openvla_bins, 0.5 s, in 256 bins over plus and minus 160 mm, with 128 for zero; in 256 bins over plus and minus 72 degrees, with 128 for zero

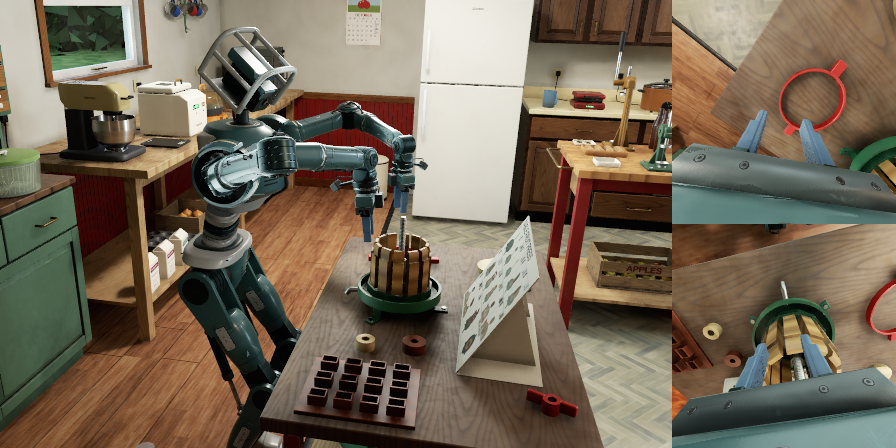R 88 27 1659, 8 94 33, 16 -34 93, 46. L 213 -58 2043, -3 94 33, 29 33 -90, 47. Base. Camera 799, 2 -94 -34

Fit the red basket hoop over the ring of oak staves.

90 139 224 126 129 114 107 195 209 105 127 153 137 108 128 128 128
